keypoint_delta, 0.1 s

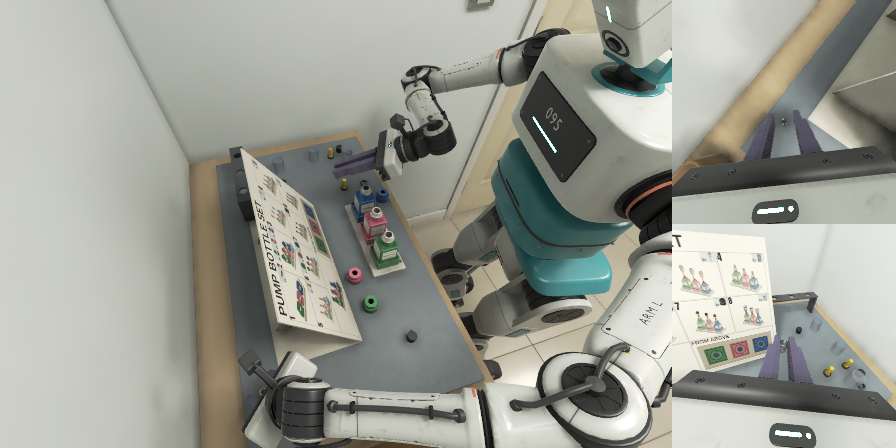R 1 587 604, -86 50 14, 16 1 99, 13. L -155 683 109, -44 87 23, 47 0 88, 34. Base. Camera 754, -1 81 59, 100 1 0

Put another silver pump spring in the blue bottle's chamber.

R535491475502500508501500499 L500500501500500500500500500 B500500500
